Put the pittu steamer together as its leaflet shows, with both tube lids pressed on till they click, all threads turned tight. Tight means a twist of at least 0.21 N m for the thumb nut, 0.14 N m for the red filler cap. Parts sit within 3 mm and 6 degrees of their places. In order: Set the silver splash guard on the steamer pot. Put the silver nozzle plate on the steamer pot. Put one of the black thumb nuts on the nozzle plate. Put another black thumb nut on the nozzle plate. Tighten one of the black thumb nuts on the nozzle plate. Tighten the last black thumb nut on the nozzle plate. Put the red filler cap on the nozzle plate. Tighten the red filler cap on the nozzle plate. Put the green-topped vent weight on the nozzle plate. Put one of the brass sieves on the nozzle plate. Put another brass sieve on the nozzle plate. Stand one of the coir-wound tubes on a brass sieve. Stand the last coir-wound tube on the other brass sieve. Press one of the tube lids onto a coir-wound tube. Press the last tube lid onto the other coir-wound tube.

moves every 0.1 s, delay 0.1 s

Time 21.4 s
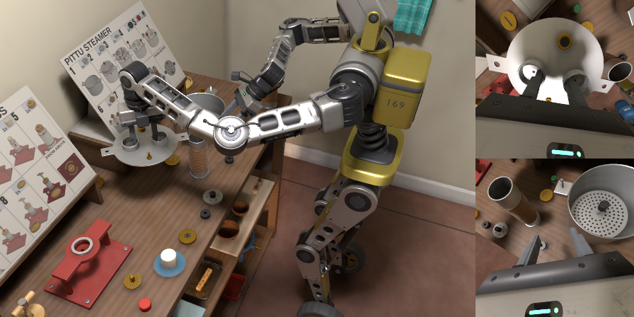C542 R491732546435574481472500596058e548692626 L435713503500600499596500527046e496681471

R511522476499482501500 L507487520500519500500e498482502
R506527478499483501500 L507488521501519500500e498487505
R502529483499485502500 L508490522500520500500e498488506
R499527488499488502500 L508491522500520500500e497490509
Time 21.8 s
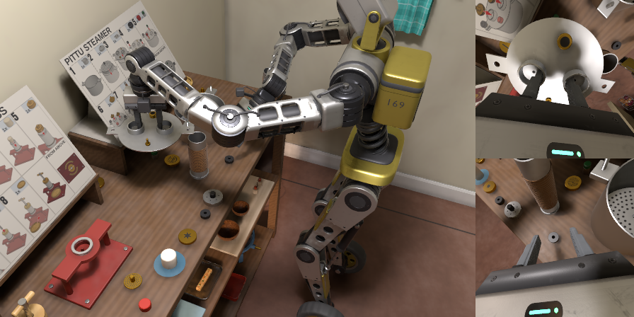C542 R495742536441572463448500585058e549696625 L438708512500600500600500498046e495674472

R498521493499492501500 L508492522500519500500e498493509
R498514496500495500500 L508494523500519500500e497493510
R499508498500498500500e499500498 L507495523500519500500e498491510
Re500501500 L508496523501519500500e498493511
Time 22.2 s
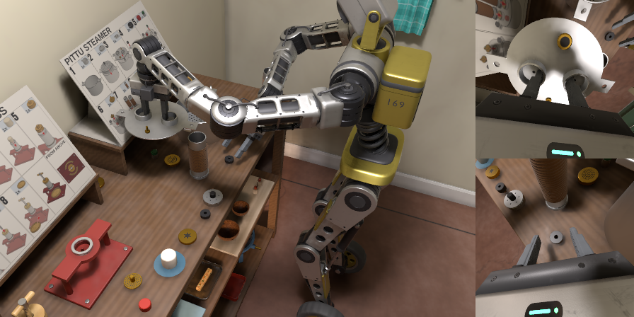C542 R494750533444571457439500579058e550699624 L442705521500600499595500469046e494671476

L508497522500519499500
L508497523500519500500
L508499523500519500500
L508500523500520500500
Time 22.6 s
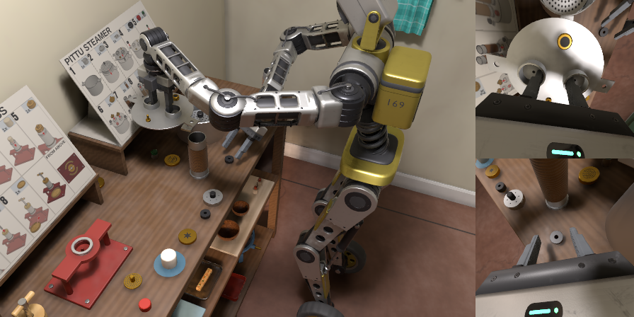C542 R494750533444571457439500579058e550699624 L445705531500600500583500444046e493669481

L508501523500520500500
L509501524501519500500
L509502524501519500500
L508503524500519500500
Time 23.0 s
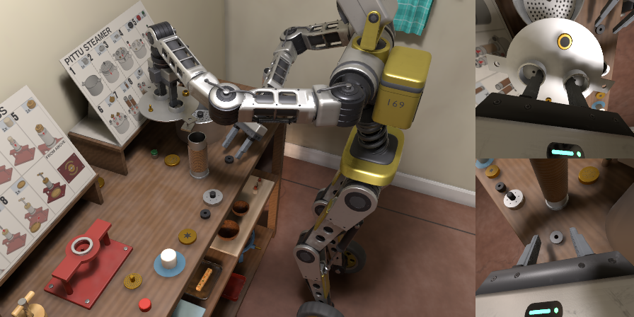C542 R494750533444571457439500579058e550699624 L448705541500600500563500422046e493669487

L508504524500519500500
L509504524500519500500
L510505525500519500500
L510506526500520500500
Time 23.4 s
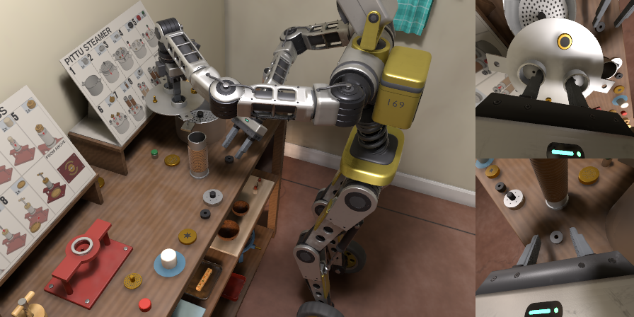C542 R494750533444571457439500579058e550699624 L452708552500600500538500407046e493669494

L509508526500520500500
L510508527500519500500
L511509528500519500500
L512511529500519500500
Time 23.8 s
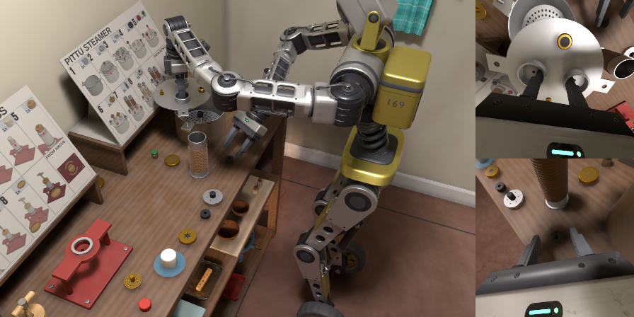C542 R494750533444571457439500579058e550699624 L456712563501600500509500400046e494670502

L513513529501519500500
L513515530501518500500
L513516526500516500500
L513517521500513500500
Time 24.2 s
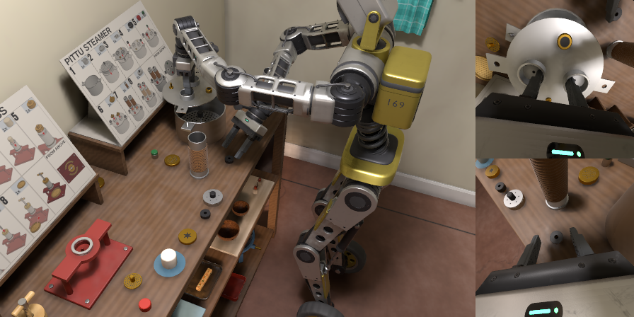C542 R494750533444571457439500579058e550699624 L461718576501600500482500402046e496672512

L510514511500509501500
L507511503500506500500
L503505500
L501501500
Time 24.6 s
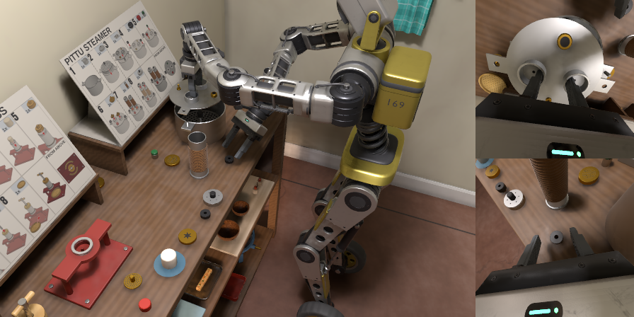C542 R494750533444571457439500579058e550699624 L465724580501600500469500405046e497675516

hold
hold
hold
R499503499 L502499495
R497507498 L504500491500501501500
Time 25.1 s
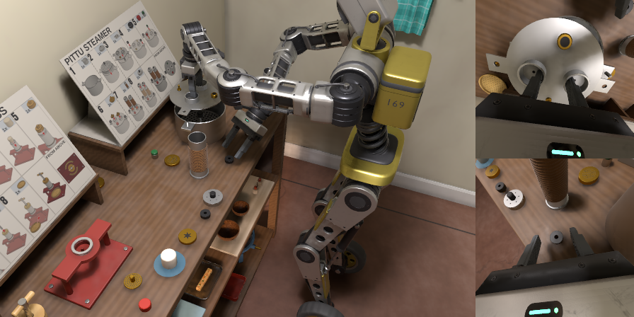C542 R494750533444571457439500579058e550699624 L465724580501600500469500405046e497675516

R496513496 L505503487
R496517496 L506506486
R496515497 L505509490
R497510498500499500460 L502510496501500500500
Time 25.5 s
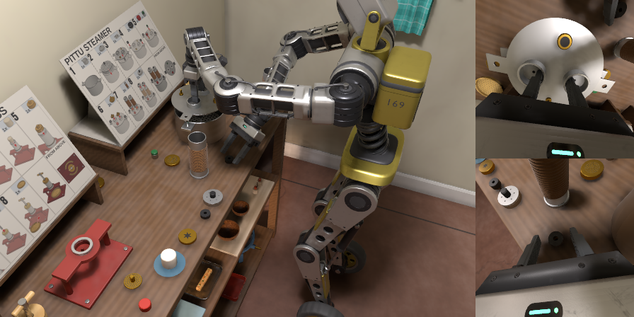C542 R492756532444571457439500579058e550702621 L467727575500600500469500405046e495677509

R499505499500499500460 L501511499
R501502500500500500460 L500511500500500500500
R501500500500500500471 L500510500
L500509500
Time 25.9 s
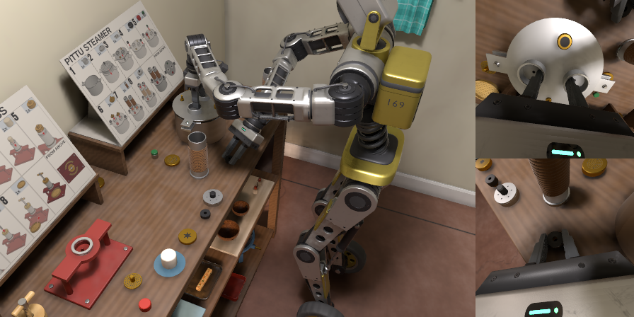C542 R492758531444571456438500579028e550703620 L468732574500600501469500405046e495680507

L500505500
L500501500
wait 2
L500500500500500500523
hold
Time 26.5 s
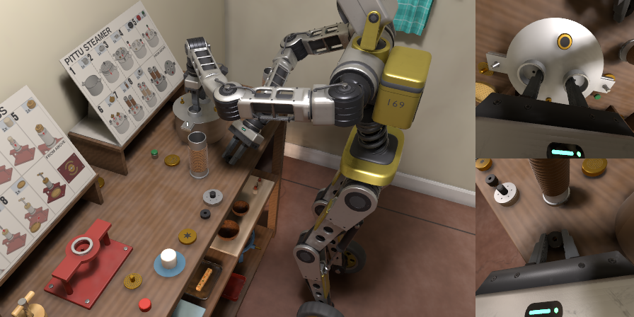C542 R492758531445571456438500579028e550703620 L468734574500600500468500405046e495681507

hold
hold
L500498500
L500493500
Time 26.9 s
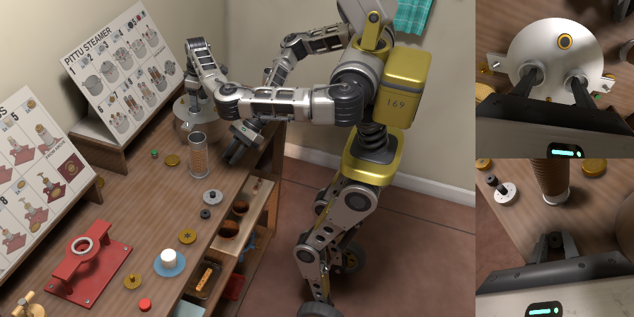C542 R492758531444571456438500579028e550703620 L468734574500600500468500405069e495681507

L501486499
L502481497500499500500
L505480490500497500500
L511484481500495500500
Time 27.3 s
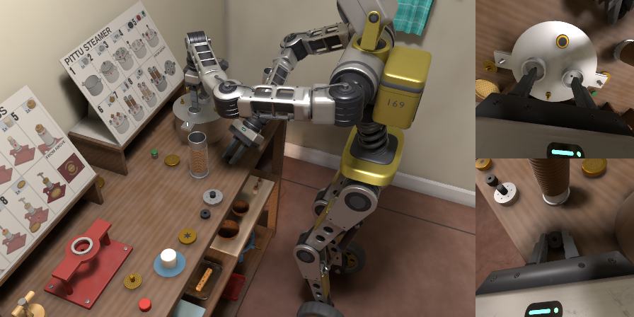C542 R492758531445571456438500579028e550703620 L468727573500600501470500405069e495679507

L516490469500492500500
L519494460500490500500
R500497500 L520497454500487499500
R500492500 L520499451500485499500
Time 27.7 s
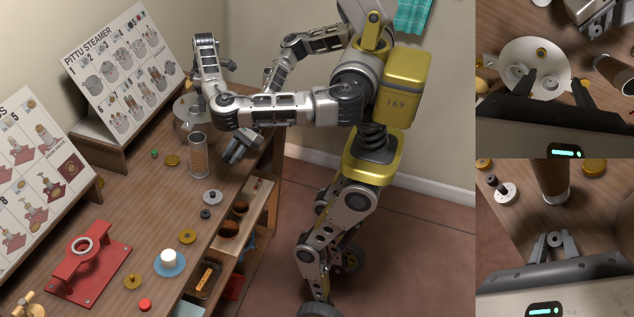C542 R492758531445571456438500579028e550703620 L475723559499600501482501402069e493678492

R502484503500501500500 L519501449500484499489
R505477509500503500500e499487511 L517502448500483499500
R509473519500504500500 L515503448499481499500
R514472532500506500500 L512503449499481499500
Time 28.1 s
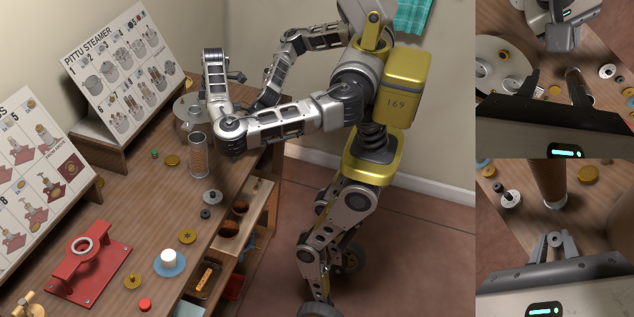C542 R494750534443571458441500580028e550700623 L483723538499600501506501400058e496680470

R515472541500508500500 L509504450500481499500
R512473547500510500500e519484535 L507505450500481499500
R506475550501511500500e521482535 L505506450499482499500
R501476552500511500500e523481532 L502507450499482500500
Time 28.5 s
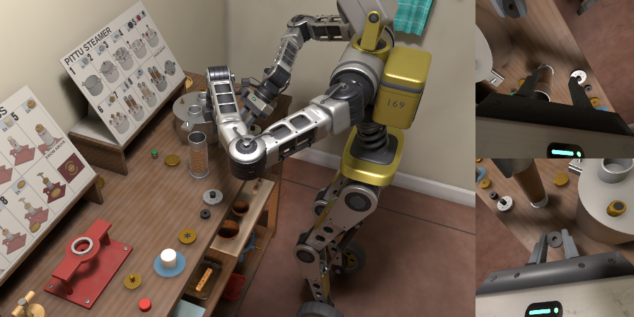C542 R499739552438571465451500587028e556694637 L487725516499600501534501406058e505679449

R495477552500511499500 L498509450500482500500
R488478552500512499500 L495511449500482500500
R481480550500512500500 L491515450500482499500
R475482549500512500500 L487519452500483499500
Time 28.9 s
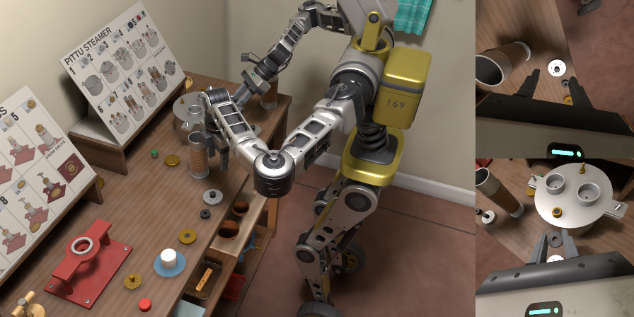C542 R496729574434571476466501594028e566686649 L486729495499600501558501418058e520676433

R470484546500511500500e507483508 L485525457499485500500
R466487542500510500500 L483532464499486500500
R466492535501508500500 L485534474500489500500
R468498527501506500500 L489533484500492500500
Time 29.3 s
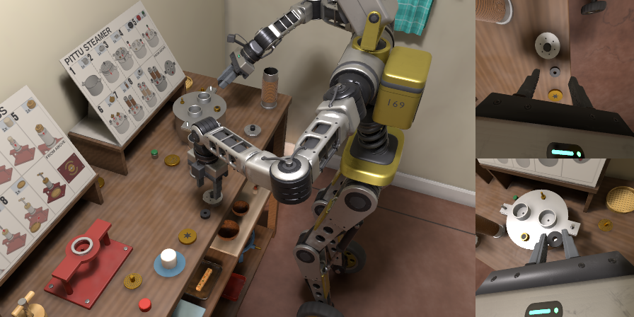C542 R483723593431571486481501598028e570680654 L479741477500600500574500433058e528674426

R476503518500504501500 L494527492500494501500
R486508510 L498519497
R494508505500501500500 L500510500500498500500
L499504500
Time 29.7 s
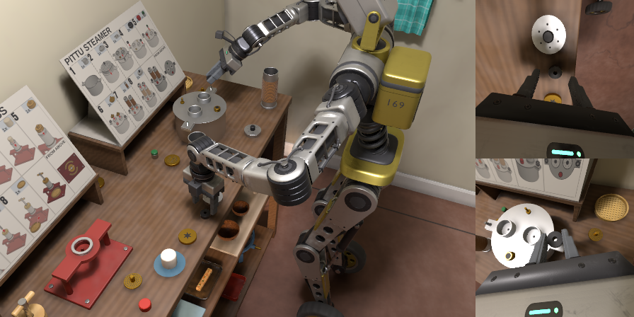C542 R474725600430571490486500599028e567681652 L477751474500600500579501438058e528676427

hold
hold
hold
hold
R501504499 L501503499
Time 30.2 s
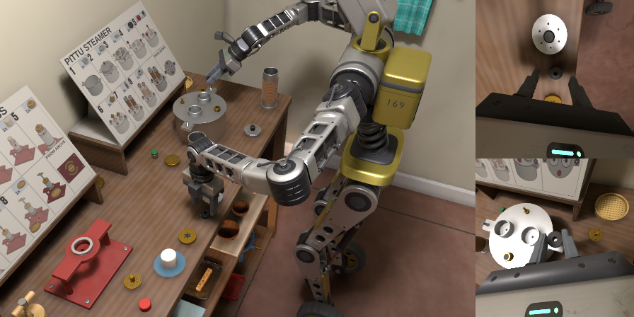C542 R474725600430571490486500599028e567681652 L477752474500600500579500439058e528676427

R502509499500500501500 L501508499
R502511499 L501513499499500500500
R501511500 L500516500
R500511500 L500515500
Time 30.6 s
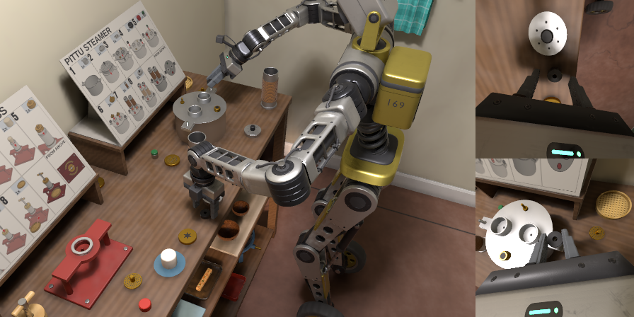C542 R474728599430570490486500599028e568683652 L477756474500600500579500439058e527677427

R500511499 L500511500
R500506499 L500506500
hold
L500500500
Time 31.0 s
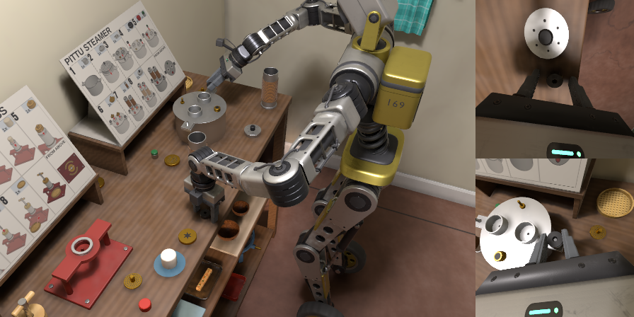C542 R474731600429570490487500599028e568685651 L477760474500600500579500439058e526678428

L500499500500500500460
L500500500500500500460
L500500500500500500460
L500500500500500500490
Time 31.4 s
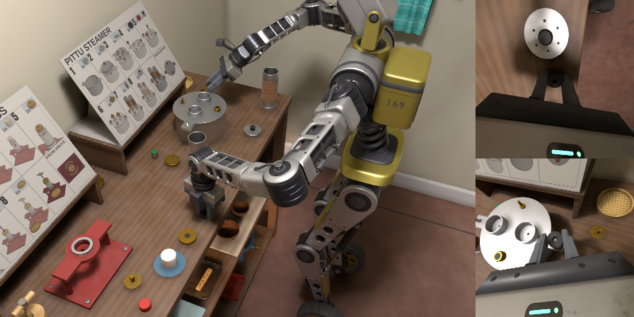C542 R474731600429570490487500599028e568685651 L477760474500600500579500439027e526678428

L500500499500500500490
L499500500500500500490
hold
L500500500
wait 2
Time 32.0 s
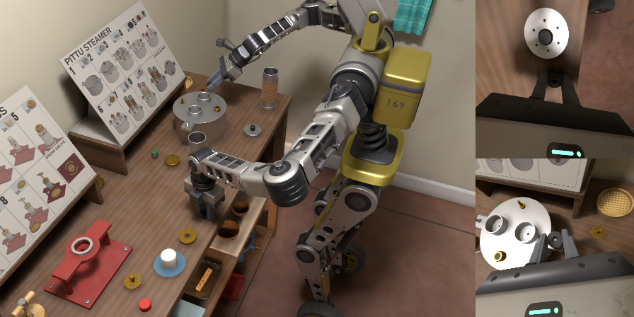C542 R474731600429570490487500599028e568685651 L477760474500600499579500439027e526678428

hold
R501503499500500499514 L500495500
R501502499 L500487500
R502498500 L499476502500498500500
R503490501e502492503 L498467505500496500500
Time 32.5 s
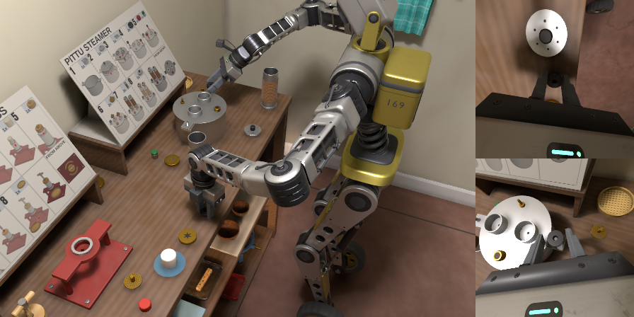C542 R474732599430571490487500599042e568685651 L477756474500600499580500439027e527678428

R506482502500500501500e505488506 L497458512500493500500
R510477504500500502500 L496453519500491500500
R516477512500500503500 L495453527500489500500
R522479519499500505500 L493456533500487500500
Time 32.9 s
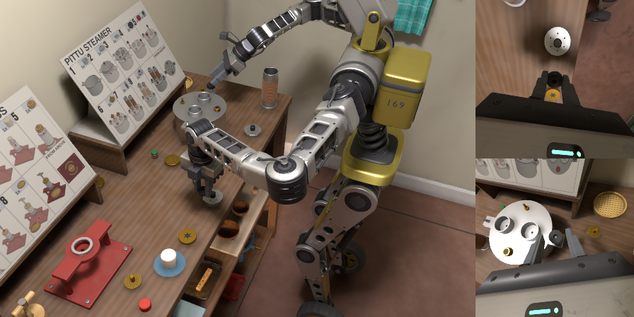C542 R478724601429569490487500599042e570681653 L476738480499600500586500449027e526675428

R527484525499501507500 L491461540500486500500
R530489528499501507500 L490466544500485500500e466501531
R527492526499501506500 L489472547500485500500
R522493520500500504500 L489477550500485500500
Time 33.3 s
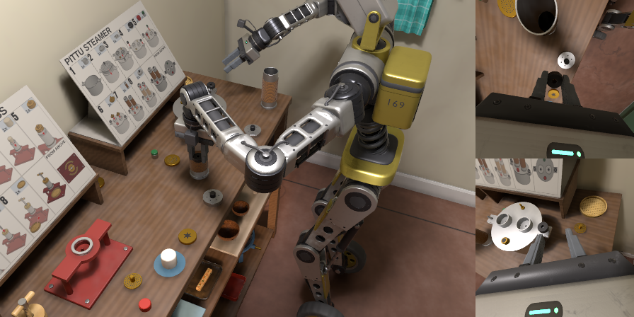C542 R490717612422562490488500599042e586680662 L472722497499600499595500468027e515677437

R515496513500500502500 L488484553500485500500
R509498508 L487489554501485500500
R505500505 L487496555501485500500
L487502555500486501500
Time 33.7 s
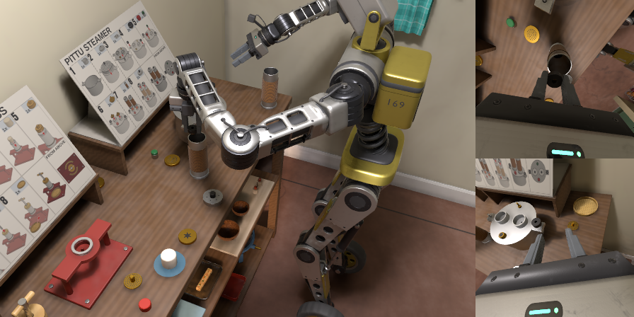C542 R495716617420560491488500599042e597679665 L467715520500600500599500490027e501677456

L488508554500488501500
L488514551501489501500
L490519541501491500500
L493521530500494500500
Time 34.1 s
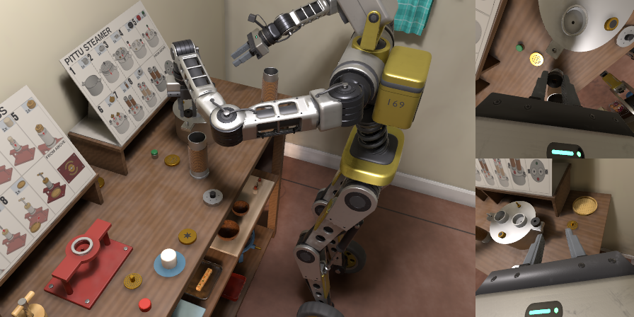C542 R496716617420560491488500599042e598679665 L461719542500600499600500508027e494678477

L495519518500496501500
L498515508
L499508502
hold
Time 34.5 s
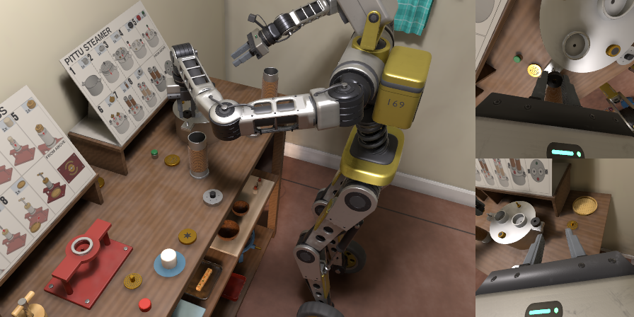C542 R496716617420560491488500599042e598679665 L460726549500600499599500513027e493681486

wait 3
L499504500
L498509500501500499500
L498511500
L499510500
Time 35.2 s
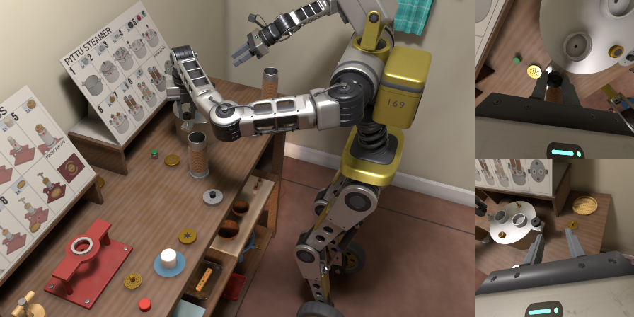C542 R496716617420560490488500599042e598679665 L459728549500600500599500513027e494682486

L500510500
L500510500
L499506500
hold
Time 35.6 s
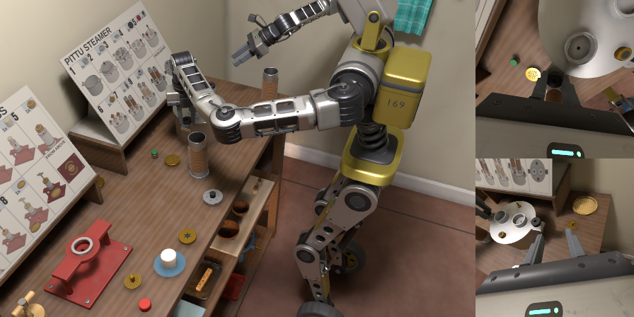C542 R496716617420560490488500599042e598679665 L459733549501600500599499513027e494684486

hold
R496501497500500499500
R493502495500499496500
R489502492501498492500e478490496
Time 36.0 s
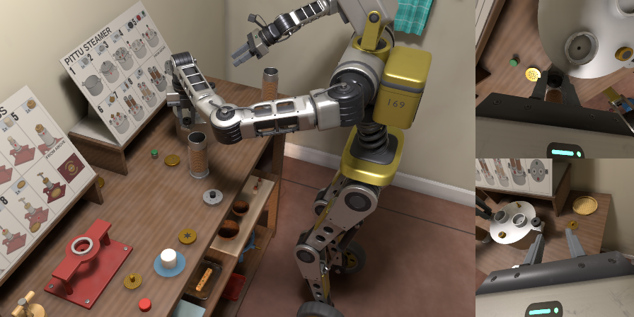C542 R495716617421560490488500599042e597679665 L459733549500600500599500513027e494684486

R487503491502497489500
R486503488502496486500
R486503488503495484500
R486503488504494482500
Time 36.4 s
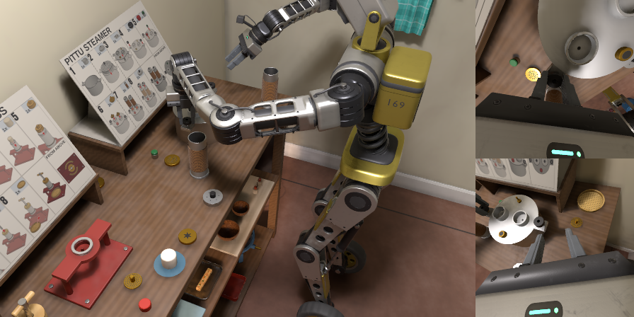C542 R490717613431572489484500599042e586675662 L459733549500600500599500513027e494684486

R487503488504494481500
R488502488504495482500
R489502489504495482500
R489503490505494482500
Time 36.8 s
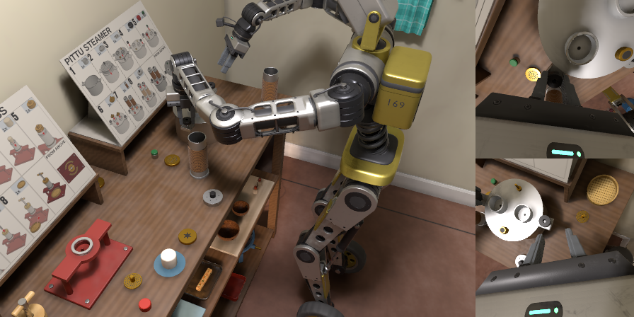C542 R485718607454588488476500597042e570670654 L459733549501600500599499513027e494684486

R488503490506494482500
R487504489506495482500
R487506489506495483500
R489509491505496486500
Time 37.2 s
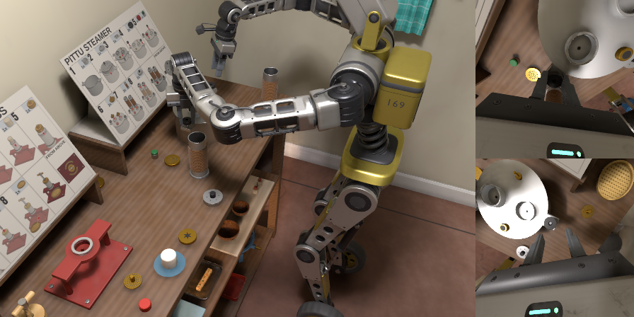C542 R480719603480598493467500594042e555667641 L459733549501600500599499513027e494684486

R491511494505497489500
R495512497504498492500
R498510498502498495500
R499506500
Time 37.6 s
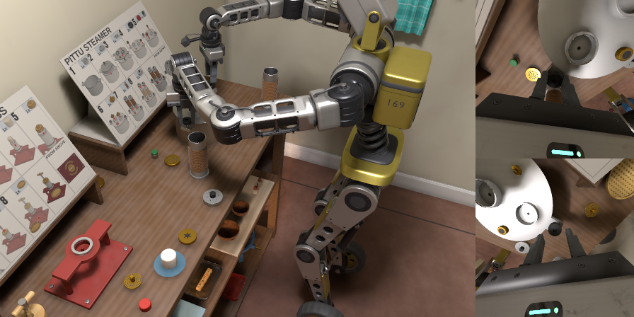C542 R476724600498600499462500593042e545667626 L459733549501600500599499513027e494684486

hold
hold
hold
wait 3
R499500500
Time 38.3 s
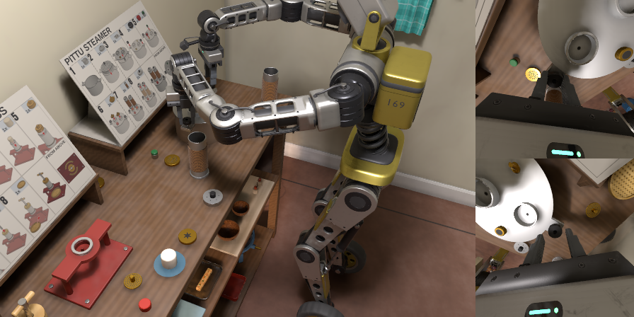C542 R476725600499600500461500592042e544668625 L459733549500600500599499513027e494684486

hold
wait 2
R500504501
R500508501501500499500
R500514501
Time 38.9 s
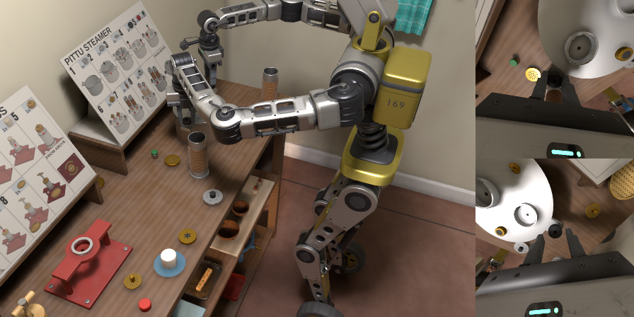C542 R476725600499600500461500592042e544668625 L459733549500600500599499513027e494684486

R500516500
R500514500
R500510500
R500506500
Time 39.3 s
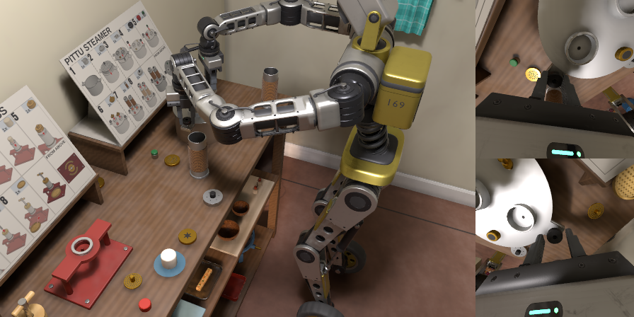C542 R476731600500600501461500592042e544671624 L459733549501600500599499513027e494684486

hold
hold
R499500500500501500479
hold
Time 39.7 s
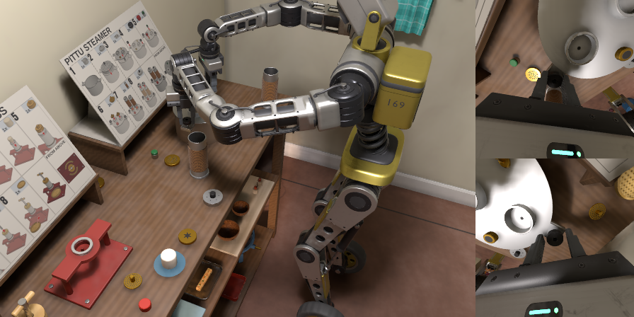C542 R476733600500600501461500592042e544672624 L459733549500600500599500513027e494684486

hold
hold
hold
hold
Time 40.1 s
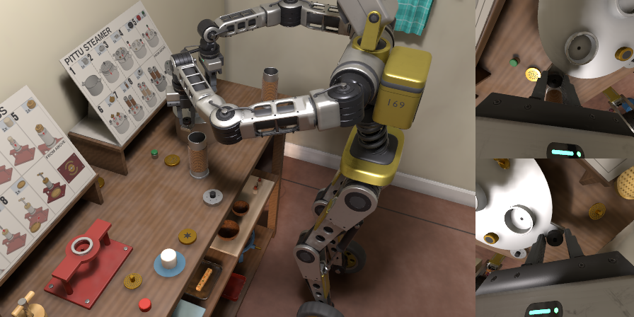C542 R476733600500600501462500593029e544672624 L459733549500600500599500513027e494684486

hold
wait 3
R500500500500513500500 L500502500500512500500
R500500500500527500500 L500502500500527500500
R500500500500540500500 L500502500500540500500
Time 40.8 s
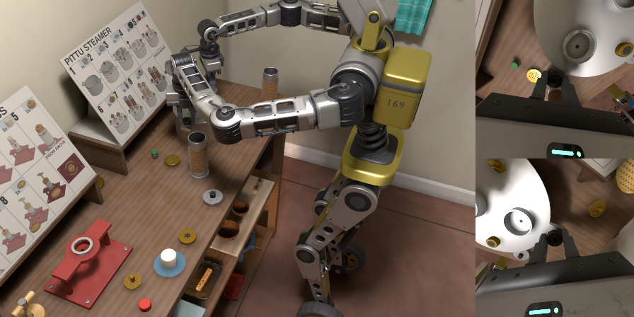C542 R476733600500600501474500597029e544672624 L459733549500600500600500501027e494684486

R500500500500548500500 L499502500500548500500
R500500500500552500500 L499502500500552500500
R499500500500553500500 L499502500500553501500
R499500500500553500500 L499502499501553500500
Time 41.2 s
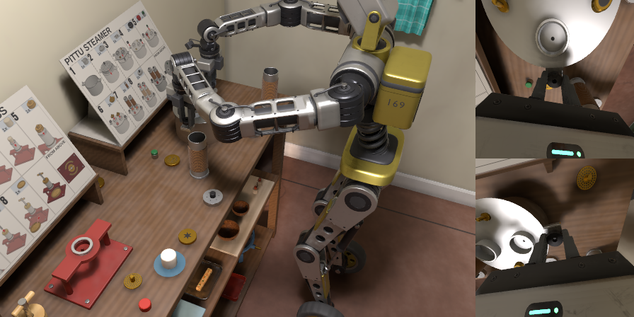C542 R476733600501600500543499590029e544672624 L459733549500600500577500436027e494683486

R499500500500553501500 L499502500501553500500
R499500500501553501500 L499502500500553501500
R499500500501553500500 L499502500500553500500
R499500500500552500500 L499502500501553500500
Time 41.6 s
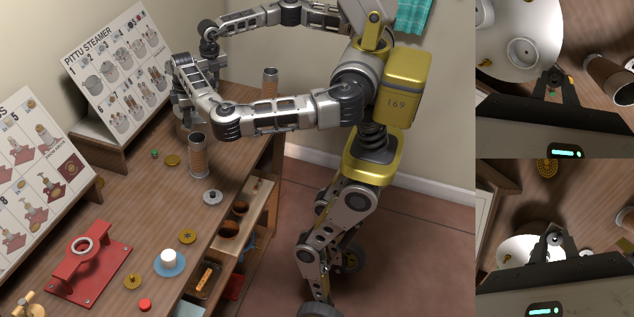C542 R476733600501600501594499534029e544672624 L459733549500600500511500401027e493681486

R499500500500553500500 L499502500501551501500
R499500500500553500500 L499502500500540500500
R499500500500551501500 L499502500500526500510
R499500500500540501500 L499502500501502500500
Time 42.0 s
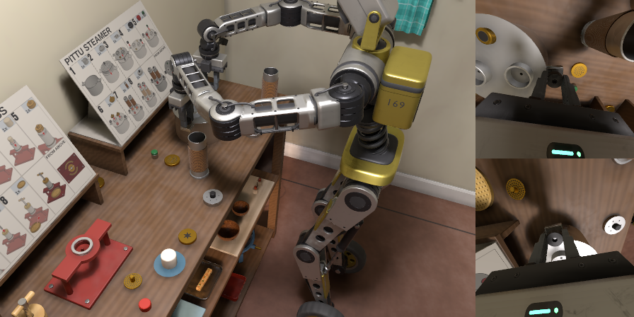C542 R476733600501600500591499458029e544672624 L459733549501600500449500414027e493680485

R499500500500525500510 L499501500501478500500
R499500500500501500508 L500499500500460500500
R500500500500479500500 L500499501500450500500
R500501500500461500500 L500500501500446500500
